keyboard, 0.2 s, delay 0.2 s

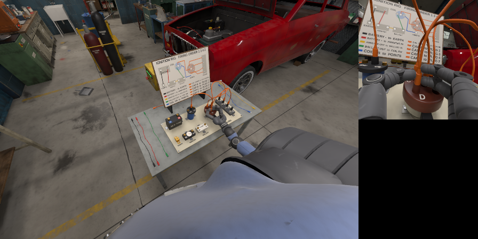R 268 753 711, -40 -5 92, 91 -11 39, 8, tips 0 -16 158, 15 14 159, -15 16 160. Base. Camera 1722, 0 79 61, 100 0 0

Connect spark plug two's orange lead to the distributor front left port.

> z19 thumb 0 1 0 index 0 -1 0 middle 0 1 0
